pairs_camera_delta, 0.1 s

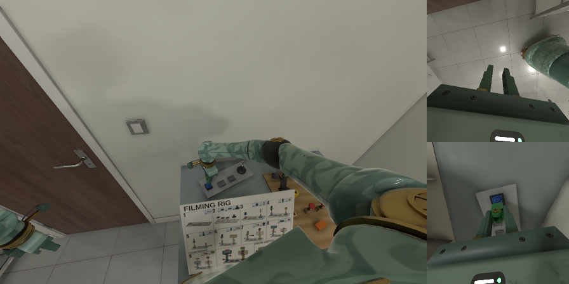R -26 191 756, 0 74 67, -49 -59 65, 24. L -588 379 517, 0 74 67, 96 18 -20, 22. Base. Camera 1606, 0 -74 -67

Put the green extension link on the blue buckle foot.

R: position x=+1 y=+3 z=+3 rotation rx=+0.1 ry=+0.2 rz=-0.1 grip=-24 | L: position x=+0 y=+0 z=+0 | base forward=+0 left=+0 turn_left=+0.0
